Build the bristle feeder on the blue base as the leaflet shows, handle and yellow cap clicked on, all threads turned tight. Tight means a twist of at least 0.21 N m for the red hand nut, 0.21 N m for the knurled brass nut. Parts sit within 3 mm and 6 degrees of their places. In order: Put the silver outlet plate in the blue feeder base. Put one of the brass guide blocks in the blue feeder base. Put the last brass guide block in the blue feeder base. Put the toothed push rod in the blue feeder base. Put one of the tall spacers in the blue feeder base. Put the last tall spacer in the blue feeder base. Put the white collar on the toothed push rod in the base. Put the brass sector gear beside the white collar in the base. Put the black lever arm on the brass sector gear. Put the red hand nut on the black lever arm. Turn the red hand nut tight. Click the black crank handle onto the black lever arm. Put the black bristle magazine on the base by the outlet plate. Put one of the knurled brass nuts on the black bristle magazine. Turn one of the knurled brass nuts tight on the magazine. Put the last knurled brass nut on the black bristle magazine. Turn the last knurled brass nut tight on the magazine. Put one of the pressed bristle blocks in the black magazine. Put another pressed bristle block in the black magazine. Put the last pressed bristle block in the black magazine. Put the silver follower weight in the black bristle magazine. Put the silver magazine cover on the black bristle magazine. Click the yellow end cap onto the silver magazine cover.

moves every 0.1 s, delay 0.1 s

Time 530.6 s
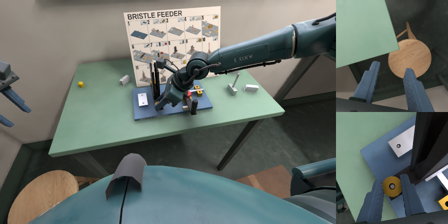C550 R488602343443581511520501598025e584525316 L406572304500600500468500405036e369520239 E488550

R500500500500526500500e501515502
R500500501500528500500
R500499501500532500500
R500499502501536501500
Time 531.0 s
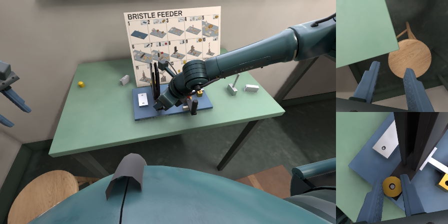C550 R489603343451582531555501584025e584527317 L406573304500600500468500405036e369520239 E488550

R500498502501538501500e476512510
R500498502501539501500
R501498501501539501500
R501498501501539501500e462506509
